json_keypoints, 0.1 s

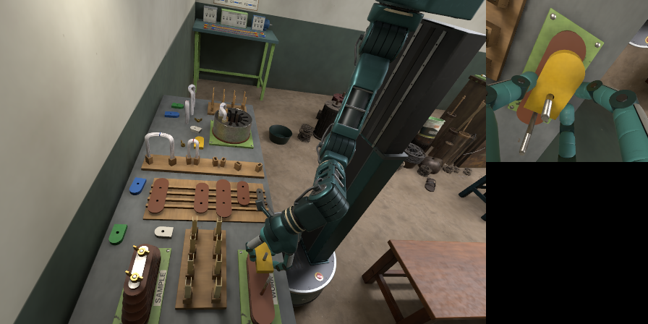R 430 375 108, -1 0 -100, -99 15 1, 38, tips 0 -46 153, 16 9 153, -16 9 153. Base. Camera 664 661 699, -26 -73 -64, -97 21 16
{"arm": {"points": [430.6, 375.2, 227.7, 458.6, 370.9, 107.5, 400.7, 379.5, 107.9], "thumb": [0.0, -45.8, 152.8], "index": [15.8, 9.1, 152.7], "middle": [-16.1, 9.3, 152.6]}, "base": [0.0, 0.0, 0.000]}

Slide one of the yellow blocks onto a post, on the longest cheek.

{"arm": {"points": [430.5, 375.2, 201.6, 451.4, 372.1, 81.4, 408.0, 378.5, 81.7], "thumb": [0.0, -35.3, 151.1], "index": [11.2, 6.4, 150.6], "middle": [-11.5, 6.5, 150.7]}}
